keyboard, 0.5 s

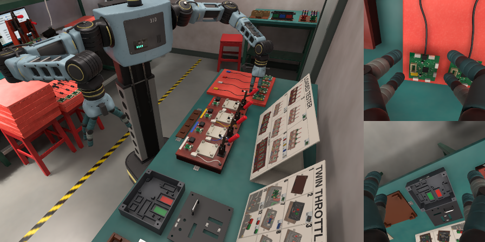R -263 449 511, 0 100 0, 78 0 62, 112, tips 19 -66 131, 19 66 131, -19 66 131, -19 -66 131. L 373 628 1018, -4 100 -4, 37 5 93, 59, tips 19 38 131, 19 -37 131, -19 -38 131, -19 38 131. Base. Camera 707, -3 64 77, 100 5 0

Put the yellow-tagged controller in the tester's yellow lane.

L> f1
